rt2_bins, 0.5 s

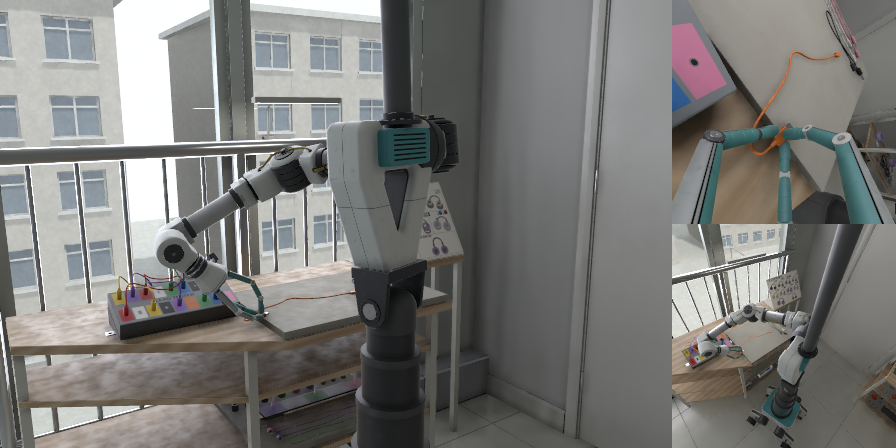R 468 -54 34, -25 -69 -68, -93 -1 36, 10, tips 0 -14 199, 4 2 197, -12 8 200. Base. Camera -627 870 533, 65 -74 -18, -75 -66 -1

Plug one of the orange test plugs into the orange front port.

0 129 130 124 79 80 128 233 128 123 129 130 129 128 125 132 128 128 128 128
